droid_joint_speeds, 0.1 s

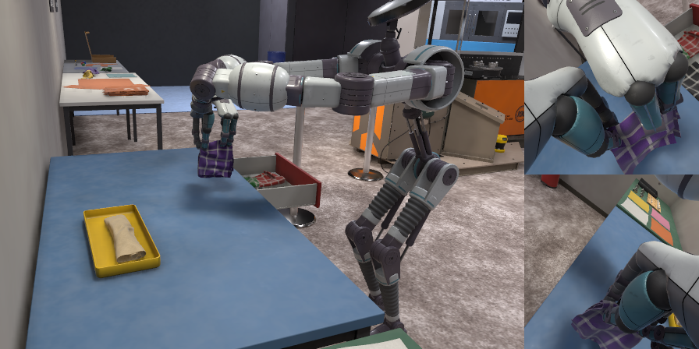R joints 109 24 -79 76 106 -66 -44, 816 58 1026, 3 2 -100, 0 100 2, 0, tips 19 44 153, 28 65 155, 4 63 156. L joints 114 24 -85 56 117 -74 -62, 900 58 1022, 0 3 -100, 0 100 3, 0, tips 20 -45 154, 29 -63 155, 6 -62 154. Torso joints 452. Base. Camera 1278 1511 1433, -36 -87 -33, -93 37 4

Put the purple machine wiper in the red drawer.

[-0.06, -0.12, 0.01, -0.33, 0.07, -0.06, -0.21, 1.00, 0.000, 0.000, 0.000, 0.000, 0.000, 0.000, 0.000, 0.000, 0.000, -0.06, -0.24, 0.00, -0.49, 0.05, -0.12, -0.23, 1.00, 0.000, 0.000, 0.000, 0.000, 0.000, 0.000, 0.000, 0.000, 0.000, 0.000, -0.118, 0.018, 0.01]
